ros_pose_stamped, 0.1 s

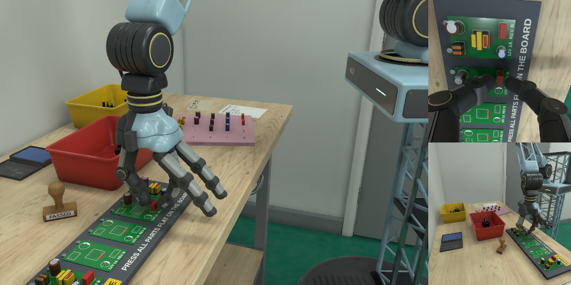R 639 315 47, -1 0 -100, -95 30 1, 13, tips 0 -19 176, 30 124 157, 0 17 178, -30 124 157. Camera 508 962 431, 2 -92 -39, -100 -2 0
pose: {position: {x: 0.6393, y: 0.3155, z: 0.0473}, orientation: {x: 0.590, y: -0.807, z: -0.005, w: 0.005}}
gripper: {position: 0.0134}
thumb: {thumb_x: 0.0000, thumb_y: -0.0194, thumb_z: 0.1760}
index: {index_x: 0.0303, index_y: 0.1241, index_z: 0.1570}
middle: {middle_x: 0.0000, middle_y: 0.0173, middle_z: 0.1785}
ring: {ring_x: -0.0303, ring_y: 0.1242, ring_z: 0.1570}

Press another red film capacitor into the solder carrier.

pose: {position: {x: 0.6394, y: 0.3152, z: 0.0470}, orientation: {x: 0.590, y: -0.808, z: -0.005, w: 0.005}}
gripper: {position: 0.0138}
thumb: {thumb_x: 0.0000, thumb_y: -0.0199, thumb_z: 0.1760}
index: {index_x: 0.0303, index_y: 0.1248, index_z: 0.1572}
middle: {middle_x: 0.0000, middle_y: 0.0174, middle_z: 0.1784}
ring: {ring_x: -0.0303, ring_y: 0.1240, ring_z: 0.1571}
